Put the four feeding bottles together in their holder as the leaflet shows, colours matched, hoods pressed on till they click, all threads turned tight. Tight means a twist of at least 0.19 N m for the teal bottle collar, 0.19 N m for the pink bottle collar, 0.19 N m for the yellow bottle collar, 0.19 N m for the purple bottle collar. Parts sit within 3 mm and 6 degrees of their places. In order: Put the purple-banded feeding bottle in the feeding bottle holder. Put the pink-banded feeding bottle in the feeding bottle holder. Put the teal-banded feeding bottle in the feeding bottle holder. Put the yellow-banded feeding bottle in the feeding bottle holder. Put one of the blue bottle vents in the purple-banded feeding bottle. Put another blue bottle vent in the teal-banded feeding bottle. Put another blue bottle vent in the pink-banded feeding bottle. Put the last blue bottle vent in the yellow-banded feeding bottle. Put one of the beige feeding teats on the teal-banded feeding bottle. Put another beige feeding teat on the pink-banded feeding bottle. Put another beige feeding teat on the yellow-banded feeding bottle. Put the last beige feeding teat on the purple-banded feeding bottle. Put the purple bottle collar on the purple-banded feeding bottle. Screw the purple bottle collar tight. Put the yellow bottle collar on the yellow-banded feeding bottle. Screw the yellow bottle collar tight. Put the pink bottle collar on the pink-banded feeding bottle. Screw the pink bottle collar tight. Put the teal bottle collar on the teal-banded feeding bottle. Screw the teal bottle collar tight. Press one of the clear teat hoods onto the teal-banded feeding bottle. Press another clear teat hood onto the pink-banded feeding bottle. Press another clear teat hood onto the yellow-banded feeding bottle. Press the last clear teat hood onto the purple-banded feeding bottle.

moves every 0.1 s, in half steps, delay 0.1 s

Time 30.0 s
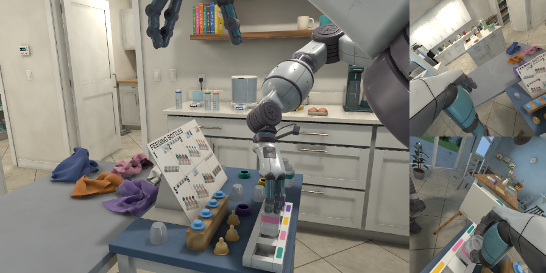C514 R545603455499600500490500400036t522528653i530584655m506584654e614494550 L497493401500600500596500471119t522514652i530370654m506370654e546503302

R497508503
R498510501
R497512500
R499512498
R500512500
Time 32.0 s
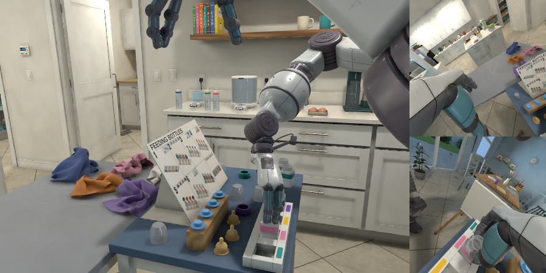C514 R545610455500600499491499400039t522526653i531585655m506585654e612499549 L497493401500600500596500471119t522514652i530370654m506370654e546503302

Ri499501500m500501500
Rt500499500i499501500m500502500
R500498500t500496500i500505500m500505500
R500494500t500492500i500512499m500509500
R501480502t500490500i500513499m500511500
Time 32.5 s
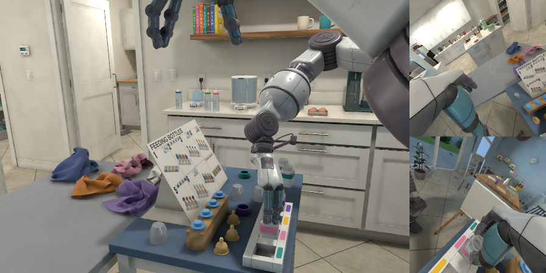C514 R545610455500600499491499400048t522522653i530591655m506590654e612499549 L497493401500600500596500471119t522514652i530370654m506370654e546503301

R504464505t500491500i500511500m500511500
R511458522t500495500
R519462546500502500500t500499500e548476530
R531468576500508500500 Le500498500
R537472593500514500500
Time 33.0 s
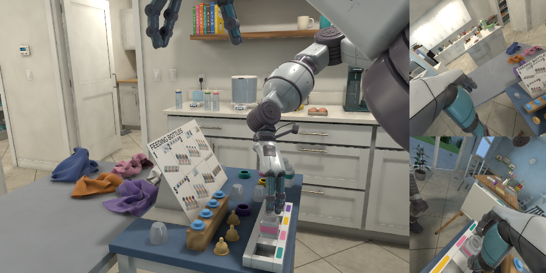C514 R549602464500600499489499401067t521514653i530601655m506601654e622494555 L496494401501600500596499471119t522514652i530370654m506370654e545504302

R539474605500518500500
R546490607500520497500
R542494608502520499500
R539498608502520499500
R539504608502520499500
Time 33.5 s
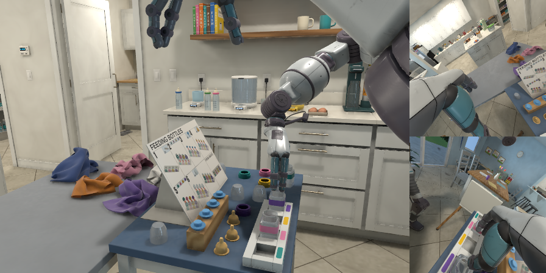C514 R559598490500600499472499404066t521515653i530601655m506601654e649495568 L497493401500600500596500471119t522514652i530370654m506370654e546503301

R542508608502520499500
R542510608502520499500
R540512609502520499500
R537510609503520500500
R539508608503518500500
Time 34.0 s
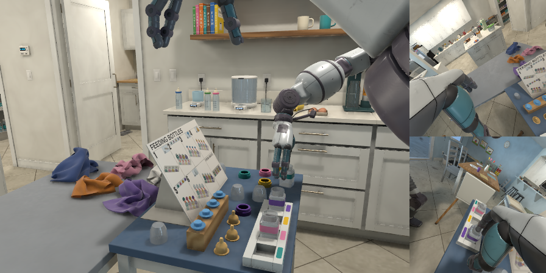C514 R570601518499600499456499410066t521515653i530601655m506601654e676502574 L497493401500600500596500471119t522514652i530370654m506370654e546503301

R539506608503518500500
R539506608502518499500
R537504609502514499500
R536504607502508499500
R531506596502504499500
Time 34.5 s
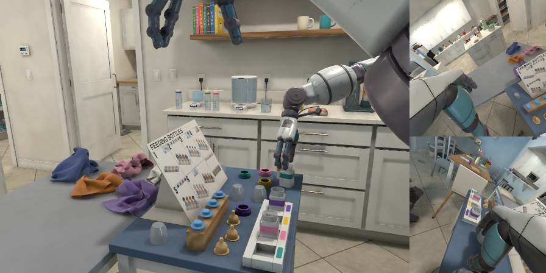C514 R580602545499600499444499417066t521515653i530601655m506601654e697511574 L497493401500600500596500471119t522514652i530370654m506370654e546503301

R528510578
R516518551
R506524526
R502520509
hold
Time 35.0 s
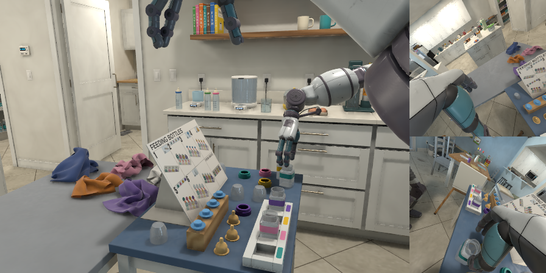C514 R584607557500600500444500417066t521515653i530601655m506601654e700514574 L496493401500600500596500471119t522514652i530370654m506370654e546503301

hold
hold
R500512500t500504500i500497500m500497500
R499526498t500506500i500495500m500495500
R499532498m500495500
R500524500t500504500i500495500m500495500
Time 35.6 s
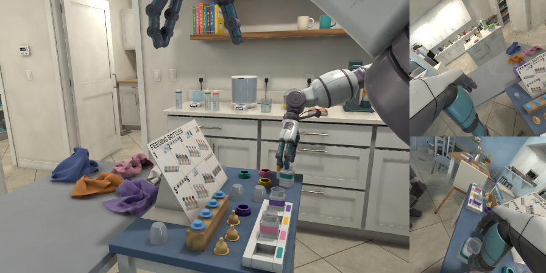C514 R584610557500600500444500417059t522519653i530598655m506598654e698513574 L497493401500600500596500471119t522514652i530370654m506370654e546503301

R500514500t500504500i500494500m500495500
Ri500494500m500495500
R500500500t500504500i500494500m500495500
Rt500504500i500494500m500495500
Rt500504500i500494500m500495500
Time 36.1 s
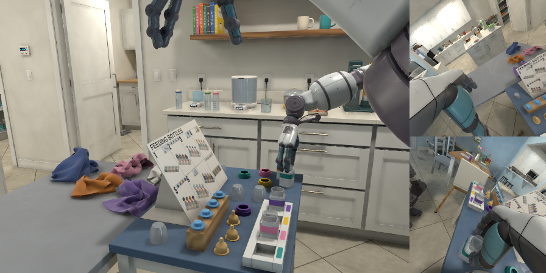C514 R584612557500600500444500417046t522524653i530590655m506590654e697513574 L497493401500600500596500471119t522514652i530370654m506370654e546503301

Rt500504500i500494500m500495500
Rt499500500i500494500m500495500
Ri500499500m500495500
Rt500505499i500496499m500499500
Rt501513498i499493498m500499499
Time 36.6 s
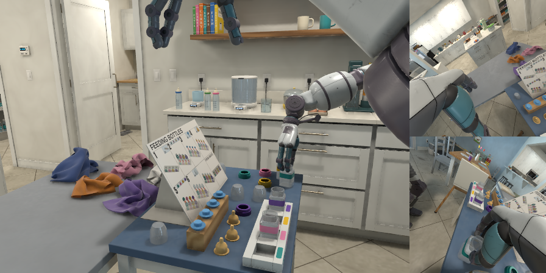C514 R584612557500600500444500417039t521524654i530584655m506584655e697513574 L497493401500600500596500471119t522514652i530370654m506370654e546503301

Rt502519496i499490497m500498498
Rt501515498i499491498
Ri500490498m500496499
R499488498t501514498m500495499
R496468493t502515497i500489497
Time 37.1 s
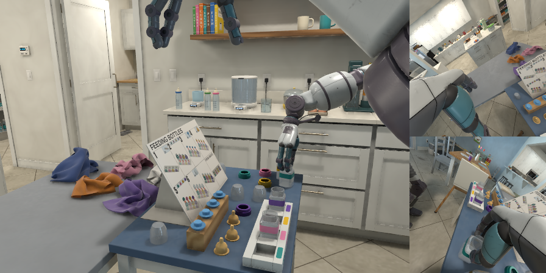C514 R584612557500600500444500417037t521527653i530584655m506585654e697513574 L497493401500600500596500471119t522514652i530370654m506370654e546503301

R489448478
R479440455t502516497
R470440432
R463442417i499489497
R459446409t502517496e464476503
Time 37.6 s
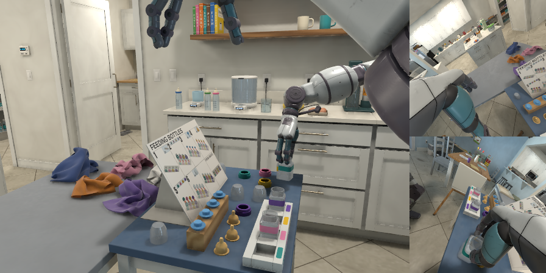C514 R580599546500600500444500417036t521527653i530583655m506584654e696510574 L497493401500600500596500471119t522514652i530370654m506370654e546503301

R458450408t502518496i499488497m500495498e457472501
R460456406t502519496i500487497e450464499
R459458405m501494498
R460462401
R459466399
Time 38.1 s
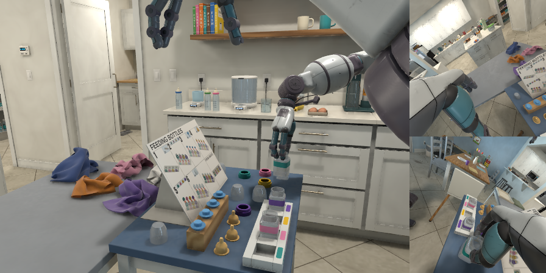C514 R569587523500600501444501417036t521528653i530583655m506584654e682500574 L497493401500600500596499471119t522514652i530370654m506370654e546503301

R461474395498498501500
R462484394498496501500
R465492394498494501500
R467494393498490501500
R467490393498488501500
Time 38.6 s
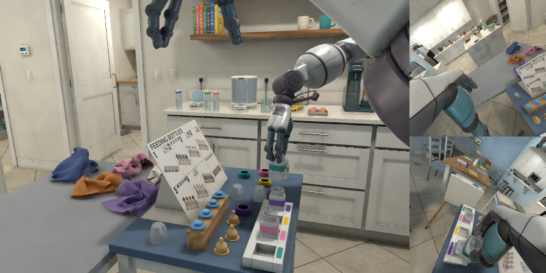C514 R558582494500600500447500415036t521528653i530583655m506584654e660487569 L497493401500600500596500471119t522514652i530370654m506370654e546503301

R467486393498486501500
R465482394498488501500
R464482393498488501500
R464484393498488501500
R465490394498486501500
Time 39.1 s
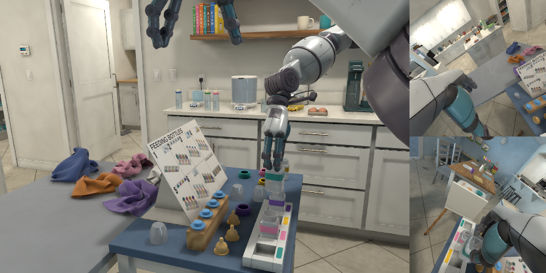C514 R550578469500600500456500410036t521528653i531583655m506584654e636478558 L497493401500600500596500471119t522514652i530370654m506370654e546503301

R464498395498486501500
R464514395498488501500e405504443
R464532403498492501500e411542457
R470554413498494501500e418566466
R475574435498498501500e431580476
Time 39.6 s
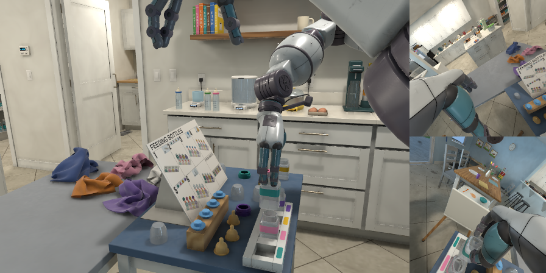C514 R540583441500600500466500406036t521528653i531583655m506584654e612483545 L496493400500600500596500471119t522514652i530370654m506370654e546503301

R483588457e445566477
R491590476e460554483 Le498506501
R497574490e474540487
R497546500e489526496
R503526503e498522504
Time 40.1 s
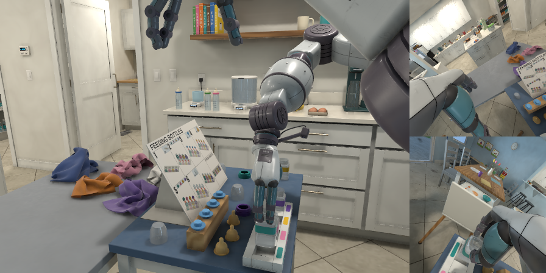C514 R538602434500600500466500406036t521528653i531583655m506584654e602495541 L496493401500600500596500471119t522514652i530370654m506370654e546503301

hold
hold
hold
hold
R498504501
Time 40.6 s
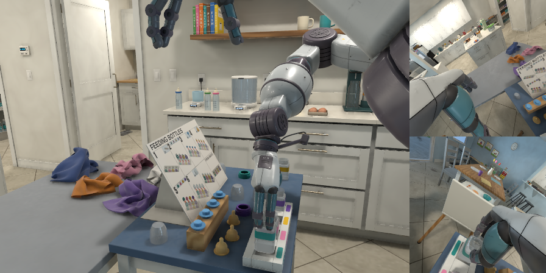C514 R538603435499600500466500406036t521528653i531583655m506584654e603497541 L497493401500600500596500471119t522514652i530370654m506370654e546503302

R498506501498502501500
R498510501
R501510502
R500510500
R500510500
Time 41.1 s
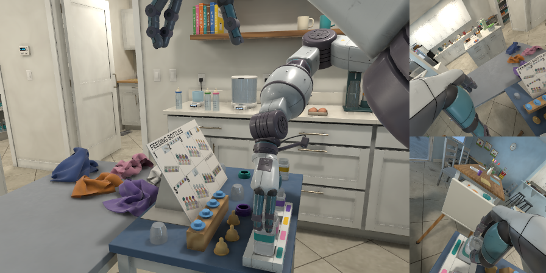C514 R538605435499600499465499406036t521528653i531583655m506584654e602498541 L497493401500600500596500471119t522514652i530370654m506370654e546503302

R500512500
R500512500
R500512500t503519496
R500512500
R500512500e500516503
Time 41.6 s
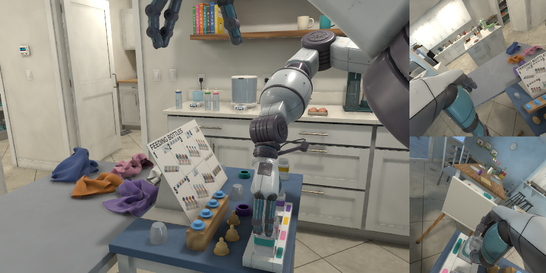C514 R538608435499600499465499406036t522528653i531583655m506584654e602499541 L497493401500600500596500471119t522514652i530370654m506370654e546503302

R500510500
R498510501
R500510500
R500508500
hold
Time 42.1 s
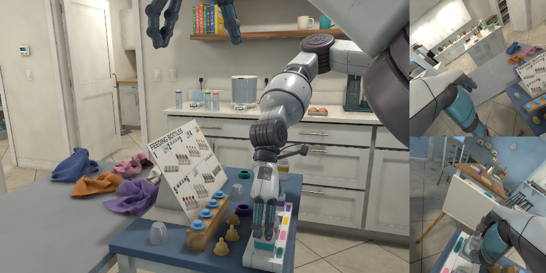C514 R538610435499600499465499406036t522528653i531583655m506584654e601502541 L497493401500600500596500471119t522514652i530370654m506370654e546503301

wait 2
Rt501510498i499493498m500497499
R500498500t499500500i500499500m500499500
Rt500499500i500501500m500501500
hold
Rt501500500i500501500m500502500
Ri500501500
Rt500496500i500505500m500505500
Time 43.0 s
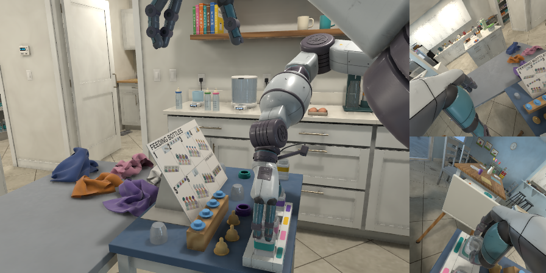C514 R538610435499600499465499406040t522525654i531585655m506586654e601502541 L497493401500600500596500471119t522514652i530370654m506370654e546503301

R500494500t499492499i500512499m500508500
R501478502t499490500i499513499m500511500
R502460506t499491500i499511500m500511500
R510456528t500495500
R520464553t500499500
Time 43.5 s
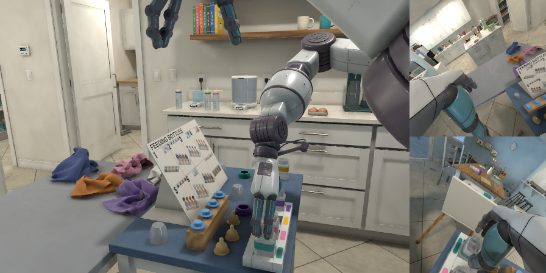C514 R538605436499600499465499406065t521515653i530600655m506599655e605499544 L496493401500600500596500471119t522514652i530370654m506370654e546503301

R530474581499502498500
R535480600499506498500
R538486611500514500500
R538490613502524499500e607494562
R539494611502534499500e610490555
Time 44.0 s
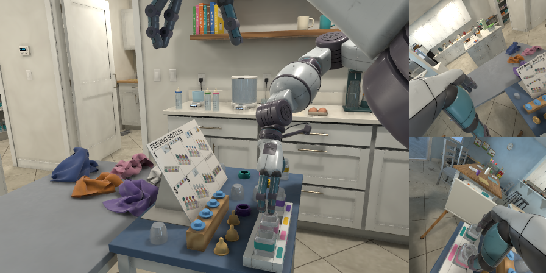C514 R547599461498600499456498410066t521515653i530601655m506601655e628499560 L497493401500600500596500471119t522514652i530370654m506370654e546503301

R537496612500542497500e613490550
R535496613502546499500
R534496614502546499500
R533500613502546499500
R527502615502546499500e614520529
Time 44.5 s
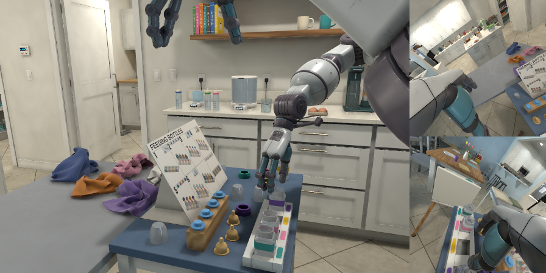C514 R556598487499600499428499430066t521515653i530601655m506601655e657497570 L497493401500600500596500471119t522514652i530370654m506370654e546503301

R527502615502546499500e613534524
R531506617502546499500
R531502617503548500500
R537508615502548499500
R534504614503546500500
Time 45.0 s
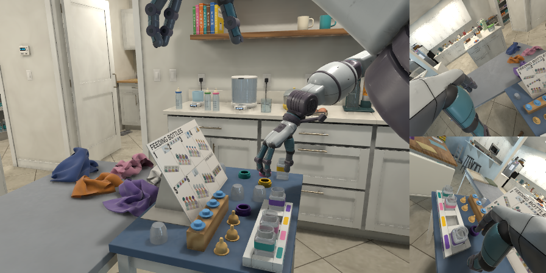C514 R564599516499600499406499465066t521515653i530601655m506601655e686507575 L497493401500600500596500471119t522514652i530370654m506370654e546503301

R534504614502546499500e598552497
R535504613502546499500
R537506615502546499500
R535504616503546500500
R537508615502546499500
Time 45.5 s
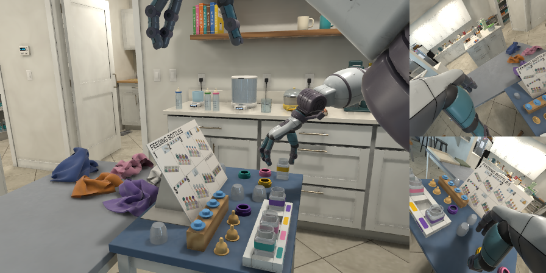C514 R573600545499600499400499505066t521515653i530601655m506601655e708519572 L497493401500600500596500471119t522514652i530370654m506370654e546504302

R537508615502542499500
R536508610503536497500
R532510600504526499500e537522488
R526512582503514500500e526510491
R517520556502506499500e512504496
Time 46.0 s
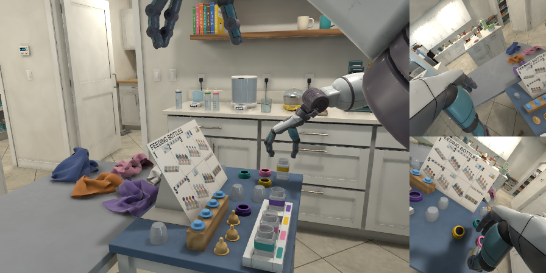C514 R582603571499600499406500535066t521515653i530601655m506601655e720526569 L497493401500600500596500471119t522514652i530370654m506370654e546503301

R510524531502502499500e504502499
R502516512
hold
hold
hold
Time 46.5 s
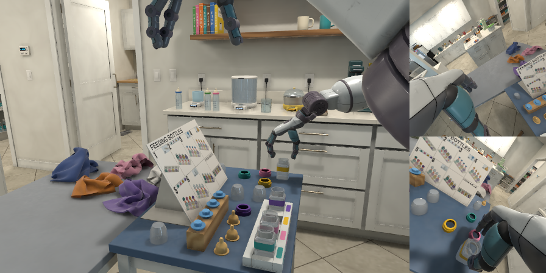C514 R584607577500600500407500536066t521515653i530601655m506601655e720526569 L496493401500600500596500471119t522514652i530370654m506370654e546503302

R503514500t500503500i500499500m500498500
R503526500t500506500i500495500m500495500
R503532500
R500524500501500502500t500505500i500495500m500495500
R502514499t500504500i500494500m500495500
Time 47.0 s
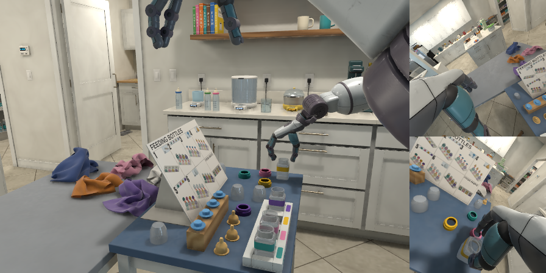C514 R584611577500600500407500536057t521520653i530597655m506597655e719526569 L497493401500600500596500471119t522514652i530370654m506370654e546504302

Ri500494500m500495500
Rt500504500i500493500m500495500
R500500500t500504500i500493500m500495500
Rt500504500i500493500m500495500
Rt500504500i500493500m500495500
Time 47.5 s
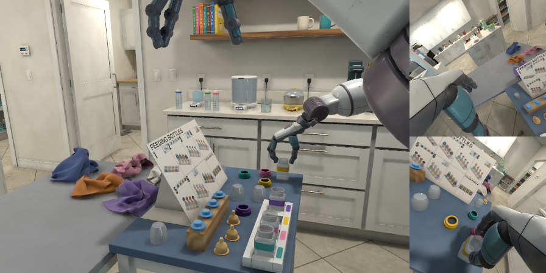C514 R585612577499600500407499536043t522525653i530587655m506589655e720526569 L497493401500600500596500471119t522514652i530370654m506370654e546503302

Rt500501500i500498500m500495500
Rt500500499i500499499m500495500
Rm500498500
Rt500509498i500492498m500499499
Rt501516498i500489498m500498499
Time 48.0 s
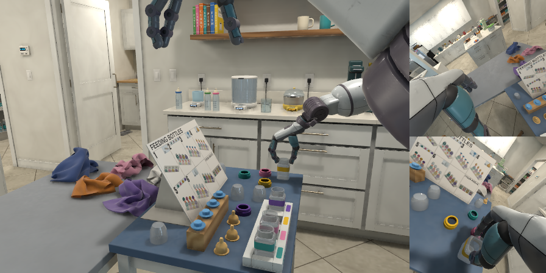C514 R585612577499600500407499536040t521524653i530584655m506584655e720526569 L497493401500600500596500471119t522514652i530370654m506370654e546504302

Rm500497499
hold
R499490498i500490498
R498470494i500489497m500496498
R491454476t502514497
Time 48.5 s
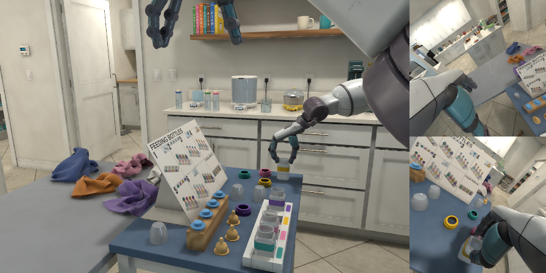C514 R584610576499600500407499536037t521527653i530583655m506584654e720527569 L496493401500600500596500471119t522514652i530370654m506370654e546504302

R484446451t502515497i499489497
R478448425
R472450412t502517497i499489497m500496499
R470456403t502518496i499487497
R468458400t502519496m500495499
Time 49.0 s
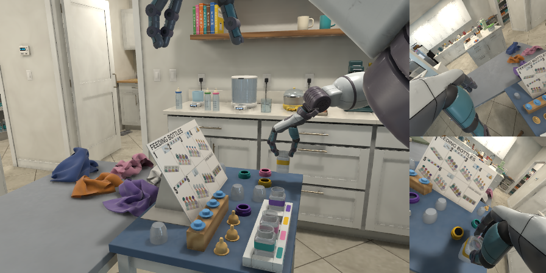C514 R579598561499600501407499537036t521527653i530583655m506584654e715523571 L497493401500600500596500471119t522514652i530370654m506370654e546503302

R466460398
R468462397
R465464397
R464468395e408442511
R462470397e397440504
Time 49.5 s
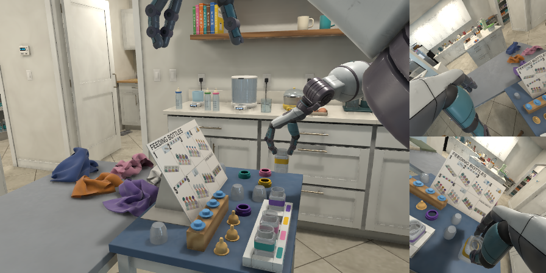C514 R571588535499600501407499537036t521527653i530583655m505584654e696510574 L497493401500600500596500471119t522514652i530370654m506370654e546503302

R462474397e393442499
R458474398e386438493
R458482395499498498500e375440483
R457486396e376444477
R459490396e374452469
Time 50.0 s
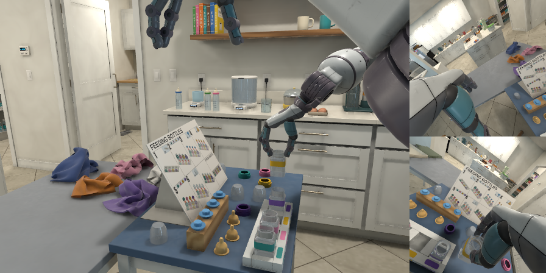C514 R560582509499600500407499536036t521527653i530583655m505584654e666495572 L497493401500600500596500471119t522514652i530370654m506370654e546504302

R462494394e373458461
R470498393e375464455
R478514400e385478454
R483534416e399498458
R488558438e414522467
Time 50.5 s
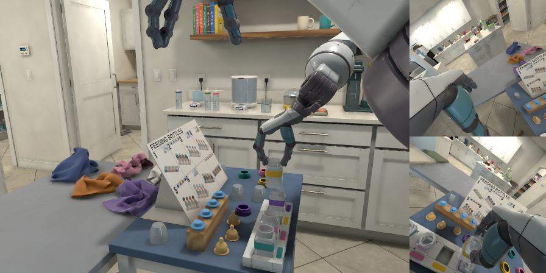C514 R552583483500600500407500536036t521527653i530583655m505584654e636487561 L497493401500600500596500471119t522514652i530370654m506370654e545504302

R493578459
R497584477
R501576492
R499548498
R500522500
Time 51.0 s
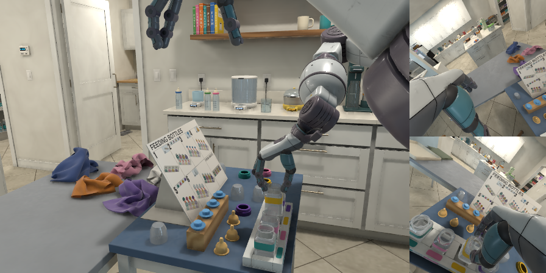C514 R551601475500600500407500536036t521527653i530583655m505584654e624496557 L496493401500600500596500471119t522514652i530370654m506370654e546503302

hold
hold
hold
hold
R503502500500502503500
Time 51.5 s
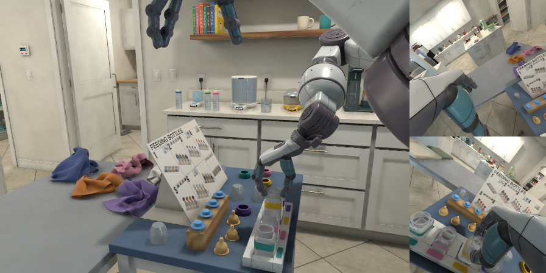C514 R551603475499600500407499536036t521527653i530583655m505584654e624497557 L497493401500600500596500471119t522514652i530370654m506370654e546503301

R506506498501502504500
R506510498
R502510499
R500510500
R500512500
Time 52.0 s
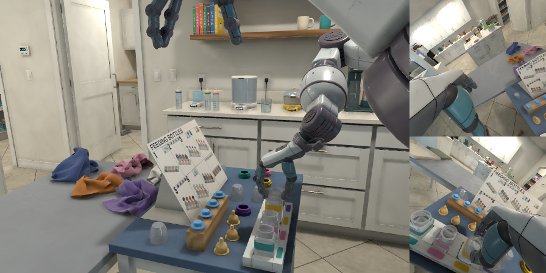C514 R551605475497600501407497537036t521527653i530583655m505584654e623499557 L497493401500600500596500471119t522514652i530370654m506370654e546503301

R500512500
R500512500
R500512500
R500512500
R500512500
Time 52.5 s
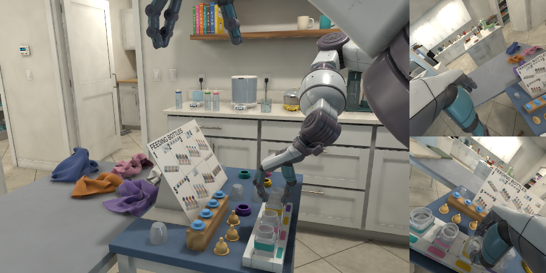C514 R551608475498600501407497537036t521527653i530583655m505584654e622500557 L497493401500600500596500471119t522514652i530370654m506370654e546503301

R500512500
R500512500
R500510500
hold
R500502500
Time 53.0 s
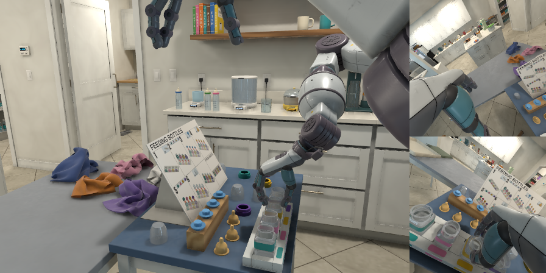C514 R551610475497600501407497537036t521527653i530583655m505584654e621502556 L497493401500600500596500471119t522514652i530370654m506370654e546503301

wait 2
R500500500t501509498i500493498m501497499
Rt500499500i500499500m500499500
Ri500501500m500501500
hold
Rt501500500i500501500m500502500
Rt500499500i500501500
R500498500t500496500i500505500m500506500
R500492500t500492500i500513499m500509500
R498472501i500511499m500509500
